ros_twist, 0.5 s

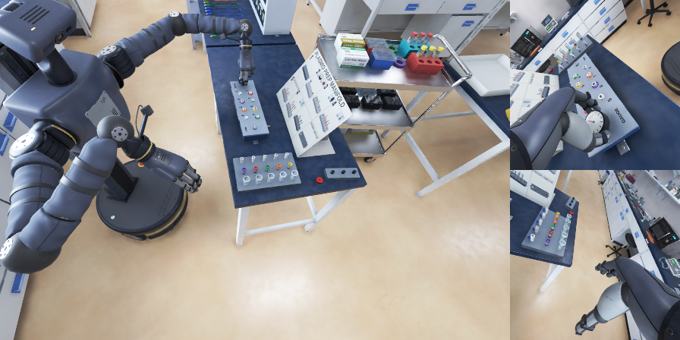R 483 -200 1035, 0 0 -100, 100 0 0, 96, tips 15 -12 123, 21 106 124, 4 106 125, -13 107 122, -28 104 102. L 533 479 887, 0 0 -100, -34 94 0, 38, tips 21 -20 124, 24 -72 125, 5 -74 126, -10 -43 56, -22 -42 51. Base. Camera 716 -493 1663, -2 51 -86, 98 19 9

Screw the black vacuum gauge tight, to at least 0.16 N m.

right_twist: {linear: {x: 0.000, y: 0.000, z: 0.000}, angular: {x: 0.00, y: 0.00, z: 0.00}}
right_gripper: {position: 0.096}
right_thumb: {thumb_x: 0.000, thumb_y: 0.000, thumb_z: 0.000}
right_index: {index_x: 0.000, index_y: 0.000, index_z: 0.000}
right_middle: {middle_x: 0.000, middle_y: 0.000, middle_z: 0.000}
right_ring: {ring_x: 0.000, ring_y: 0.000, ring_z: 0.000}
right_little: {little_x: 0.000, little_y: 0.000, little_z: 0.000}
left_twist: {linear: {x: 0.000, y: 0.000, z: 0.037}, angular: {x: 0.00, y: 0.00, z: 0.00}}
left_gripper: {position: 0.052}
left_thumb: {thumb_x: 0.010, thumb_y: 0.042, thumb_z: 0.006}
left_index: {index_x: 0.002, index_y: -0.027, index_z: 0.003}
left_middle: {middle_x: -0.001, middle_y: -0.030, middle_z: 0.004}
left_ring: {ring_x: 0.000, ring_y: 0.001, ring_z: 0.002}
left_little: {little_x: 0.000, little_y: 0.000, little_z: 0.000}
cmd_vel: {linear: {x: 0.000, y: 0.000}, angular: {z: 0.000}}
